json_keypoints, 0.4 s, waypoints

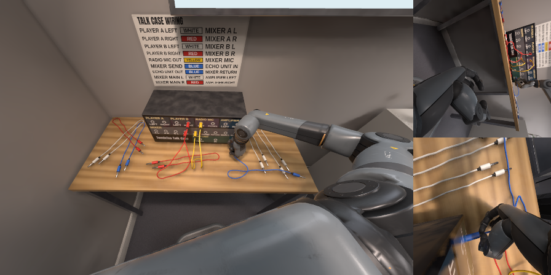R 478 -258 837, 65 27 -71, -66 -28 -70, 0, tips 14 39 107, 24 53 109, 6 45 64, -14 43 57. L 83 147 736, 21 -96 20, -87 -9 48, 12, tips 17 -26 108, 26 -66 109, 6 -44 75, -13 -40 66. Base. Head -16 52. Camera 117 -20 1439, 59 -17 -79, -28 -96 0
{"right": {"points": [399.9, -290.3, 922.8, 484.4, -255.2, 844.5, 471.2, -260.7, 830.4], "thumb": [14.3, 38.7, 107.4], "index": [24.4, 52.8, 108.8], "middle": [5.6, 45.2, 63.5], "ring": [-13.5, 42.8, 56.9]}, "left": {"points": [57.7, 261.6, 712.7, 68.5, 145.2, 744.0, 96.6, 148.1, 728.3], "thumb": [17.5, -26.0, 108.0], "index": [25.7, -65.9, 109.1], "middle": [5.6, -43.8, 74.7], "ring": [-13.1, -40.0, 66.5]}, "base": [0.0, 0.0, 0.000], "head": [-0.286, 0.909]}

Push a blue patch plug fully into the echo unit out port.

{"right": {"points": [401.6, -291.7, 921.2, 486.9, -257.0, 843.5, 473.9, -262.6, 829.4], "thumb": [18.3, 41.7, 104.4], "index": [24.5, 47.8, 104.8], "middle": [5.6, 44.3, 66.5], "ring": [-13.5, 41.8, 58.9]}, "left": {"points": [59.8, 261.0, 712.9, 70.7, 144.5, 744.1, 98.9, 147.4, 728.2], "thumb": [17.4, -26.1, 108.0], "index": [25.8, -65.9, 109.1], "middle": [5.6, -44.2, 75.1], "ring": [-13.3, -40.0, 66.6]}, "base": [0.4, 0.0, 0.001]}
